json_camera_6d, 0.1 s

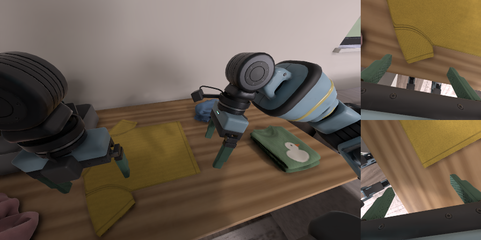R 93 78 346, -21 86 47, 2 -48 88, 110. L -183 129 265, 0 79 62, 96 -17 21, 110. Base. Head -16 38. Camera 1165, 0 -78 -62
{"right": {"position": [0.093, 0.078, 0.346], "rotation": [-0.977, -0.196, -0.082, 0.023, -0.479, 0.877], "gripper": 0.110}, "left": {"position": [-0.183, 0.129, 0.265], "rotation": [-0.272, -0.596, 0.756, 0.962, -0.168, 0.214], "gripper": 0.110}, "base": [0.000, 0.000, 0.000], "head": [-0.275, 0.669]}

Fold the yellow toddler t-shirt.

{"right": {"position": [0.078, 0.074, 0.337], "rotation": [-0.988, -0.075, -0.138, -0.077, -0.533, 0.843], "gripper": 0.110}, "left": {"position": [-0.183, 0.129, 0.265], "rotation": [-0.272, -0.596, 0.755, 0.962, -0.169, 0.214], "gripper": 0.110}, "base": [0.000, 0.000, 0.000], "head": [-0.275, 0.668]}
